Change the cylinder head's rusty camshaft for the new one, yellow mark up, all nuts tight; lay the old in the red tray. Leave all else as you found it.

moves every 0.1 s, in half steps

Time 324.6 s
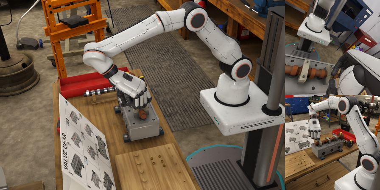C534 R477702525501600500597500476002t524550654i526584657m509562605r486558594l470556585e539618560

R502496502496506502500
R502498502
Ri500499499
Rt500504500i500494499
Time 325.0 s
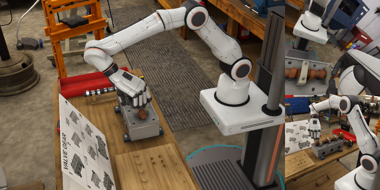C534 R477702525500600499596500474002t524550654i526584657m509562605r486558594l470556585e539617561

R502498502500496500500i500495500
R502498502500490500500t500504500i500495500
R502500500500484500500t500503500i500495500
R502500500500474500500t500503500i500499500
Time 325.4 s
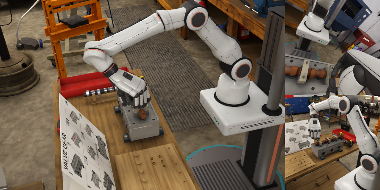C534 R477702525500600499598500481000t524554654i526579657m509562605r486558594l470556585e539617560

R502498502500462500500t500501499i500498498r500500499
R504500502500444500500t501502498i501496497m500500497r500500497l501500497
R504500502502424500500t501503498i501495498m500500496r500500496
R504500500502410500500t501504498m500500495r500500496l501500496
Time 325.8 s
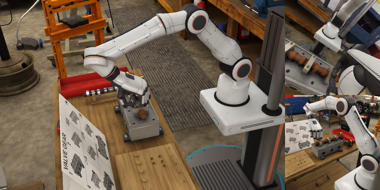C534 R478701525500600498598501522000t525553654i526579656m509562603r486557591l470556582e539619555

R504500502502400500500t501505498i501495498m500500495r500500496l500501497
R504500502504396500500t500506498i501494498m500500496r500501496l500501497
R502500502504392502500t500506497m500500496r500501496l500501497
R502500502502394500500t500507497i501493497m500500497l500501497
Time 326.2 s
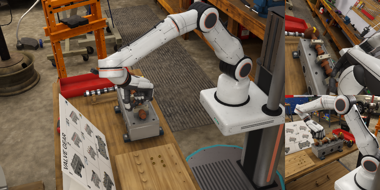C534 R478701526501600498554501584000t524554654i526579657m510562597r486558587l470557579e549614550

R502502502502394500500m500500497r499501497l500501497
R502502502502396502500t501508496i501492496m500500497r499501497
R502500502502396502500
R502500502502400500500t502509496i502491496m500501497r500502498l501501498
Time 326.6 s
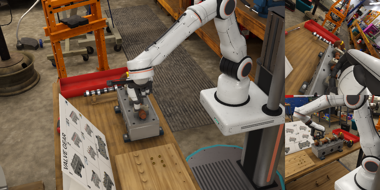C534 R478702526501600499478501598000t524554654i526579657m510562593r486559583l469558576e565604557

R502500502500404500500
R502500502498410502500t502510495i502490495m500501497r500501497l500501498
R500500502498412502500
R498500502500414502500
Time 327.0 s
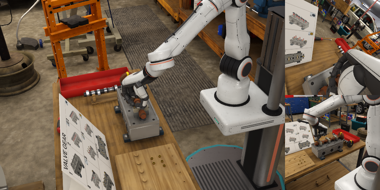C534 R478702527502600500420501561000t524554654i526579657m510564590r486560581l469559573e581598570

R498498502500412502500m500500499r500501498l500500499
R498498502498420502500
R498498502496432502500
R498500502496444502500
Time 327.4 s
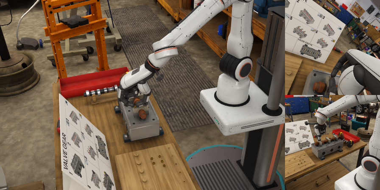C534 R477701527502600501400501505000t524553655i526578657m510564589r486561579l468559572e591597578

R500500502498452502500
R502500500498458502500
R502500500498472502500
R502500502498488502500
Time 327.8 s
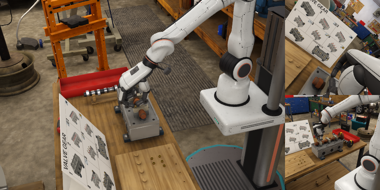C534 R477701527500600501403501474000t524553655i526578657m510564589r486561579l468559572e594597579

hold
hold
R500500500500486500500
R500500500500472498500t501509496i501492497
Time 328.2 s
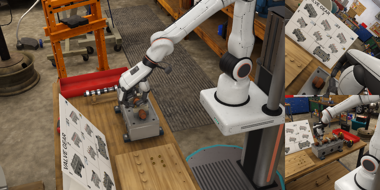C534 R477701527500600501405500469000t524553655i526578657m510564589r486561579l468559572e594597579

R500500500498466500500t501508496i501493497
R500500500498466500500
R500500500500464500500t501507496i501494497
R500500500500462500500
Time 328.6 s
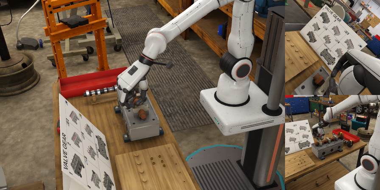C534 R477701527500600501417501444000t524553655i526578657m510564589r486561579l468559572e591597578

R500500500498460500500
R500500500498454500500
R500498500498448500500
R500500500498440498500i501495498
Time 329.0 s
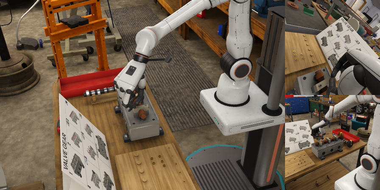C534 R476701526499600501441500419000t524553655i526578657m510564589r486561579l468559572e585597577

R500500502500434498500
R500500500500426498500
R500500500500420498500
R500500500500416498500
